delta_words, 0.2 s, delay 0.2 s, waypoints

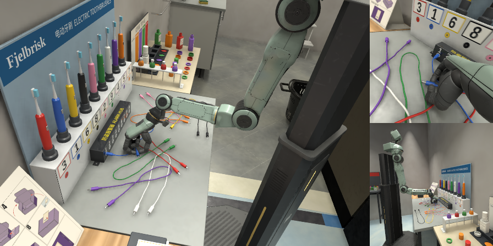R -118 847 859, 6 96 -29, -98 0 -19, 0, tips 22 42 128, 24 68 130, 8 53 79, -13 49 72. Base. Camera 844, 7 60 80, 99 -11 0

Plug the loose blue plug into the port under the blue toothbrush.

R up 30 tipaway 0t500505498i501494497m500501497r500501497 B501500500
